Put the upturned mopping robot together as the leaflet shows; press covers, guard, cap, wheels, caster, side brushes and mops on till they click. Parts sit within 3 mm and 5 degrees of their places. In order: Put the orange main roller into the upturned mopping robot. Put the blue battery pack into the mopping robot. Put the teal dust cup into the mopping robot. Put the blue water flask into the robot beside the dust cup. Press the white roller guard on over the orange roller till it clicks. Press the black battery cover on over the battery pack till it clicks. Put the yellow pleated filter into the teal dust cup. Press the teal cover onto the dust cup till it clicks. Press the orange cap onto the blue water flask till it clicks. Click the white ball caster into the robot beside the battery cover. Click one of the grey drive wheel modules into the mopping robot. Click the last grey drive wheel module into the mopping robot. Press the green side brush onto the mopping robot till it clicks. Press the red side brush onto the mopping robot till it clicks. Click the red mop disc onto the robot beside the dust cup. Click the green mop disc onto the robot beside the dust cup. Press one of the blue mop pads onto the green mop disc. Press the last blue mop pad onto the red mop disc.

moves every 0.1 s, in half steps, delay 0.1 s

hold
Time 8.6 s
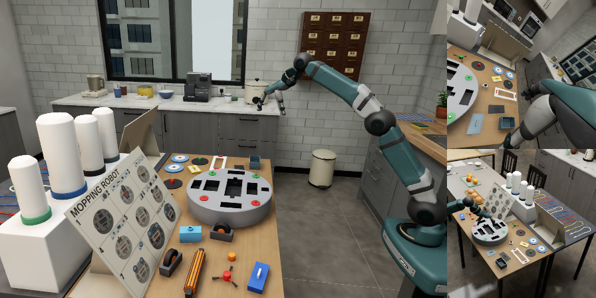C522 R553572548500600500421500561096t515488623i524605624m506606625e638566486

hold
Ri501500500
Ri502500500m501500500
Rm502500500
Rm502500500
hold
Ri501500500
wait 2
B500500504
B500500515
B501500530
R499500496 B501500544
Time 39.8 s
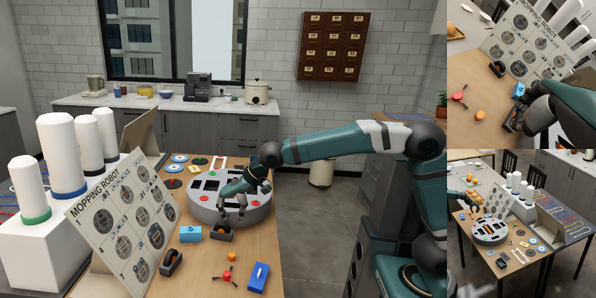C522 R508628432505600500403505523022t515528624i524565626m507566625e618555405

B556500492
B549500492
B542500494
B534500495
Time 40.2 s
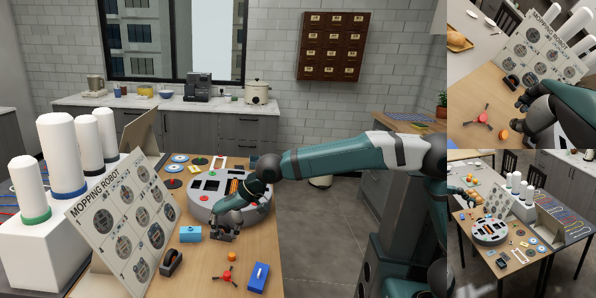C522 R503628409505600500403505525022t515528624i524565626m507566625e613555382

B525500496
B516500498
hold
hold
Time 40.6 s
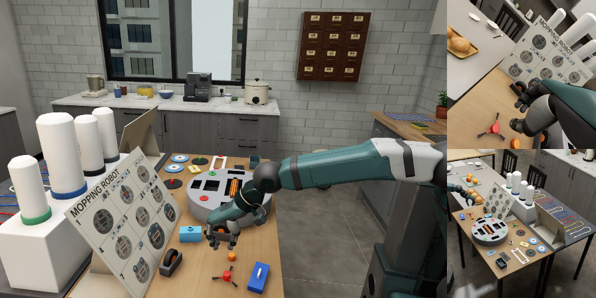C522 R501628400505600500404505526022t515528624i524565626m507566625e610555371

hold
hold
hold
R526500502501502502500
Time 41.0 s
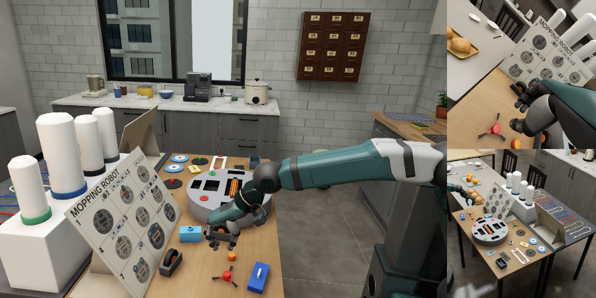C522 R501628399505600500404505526022t515528624i524565626m507566625e610555371

R557502503499506503500
R588508502500508504500
R599520503500508504500
R594544501500508504500
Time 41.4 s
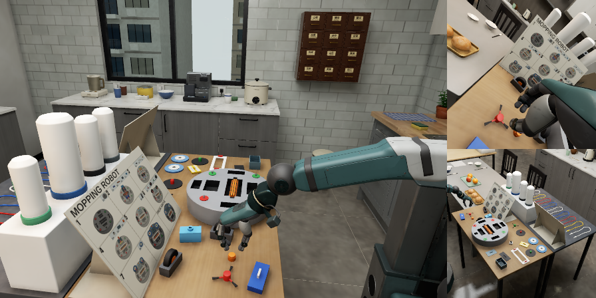C522 R511629399502600500404502529022t515528624i524565626m507566625e619552369

R575560500499508503500
R544562501
R519550501
R505530502
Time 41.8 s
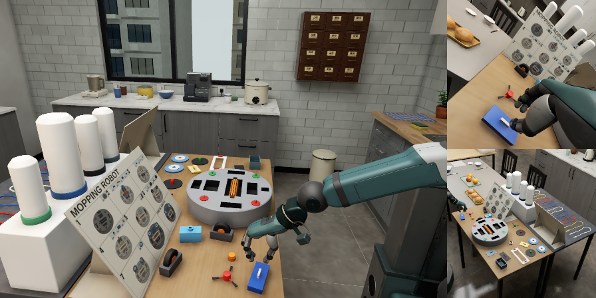C522 R526640399500600500406500534022t515528624i524565626m507566625e630550366

hold
hold
hold
hold
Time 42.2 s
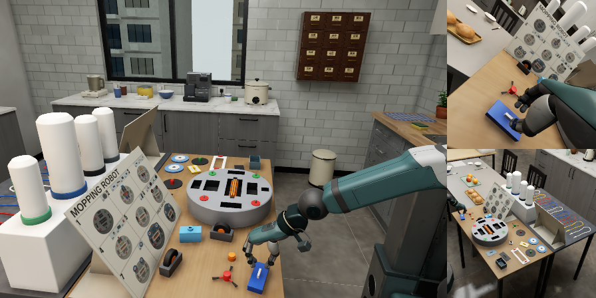C522 R527643399500600500406500534022t515528624i524565626m507566625e629550366

R500510500
R500522500
R500528500
R500526500t500504500i500494499m500496500
R500522500
